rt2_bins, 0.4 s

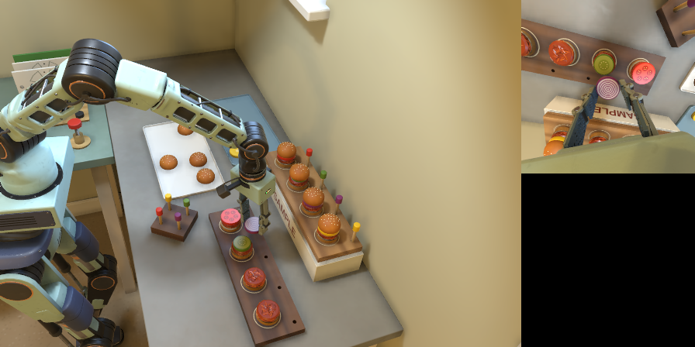R 578 -128 115, 6 4 -100, -63 78 -1, 50. Base. Camera 426 -918 1044, 15 71 -69, 99 -16 4

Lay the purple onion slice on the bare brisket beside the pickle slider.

0 118 54 123 128 128 128 165 128 128 128
